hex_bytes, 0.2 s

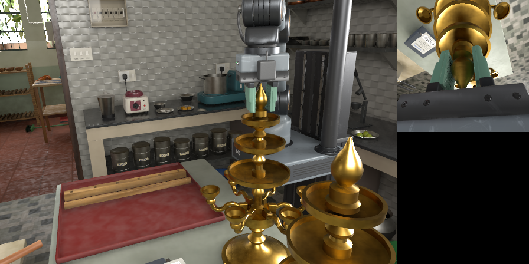R 124 146 626, 0 100 0, 100 0 6, 29. Base. Camera 528, -1 31 95, 100 3 0

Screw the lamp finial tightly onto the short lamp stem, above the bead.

7FC7FC7F47FE800839957800800800
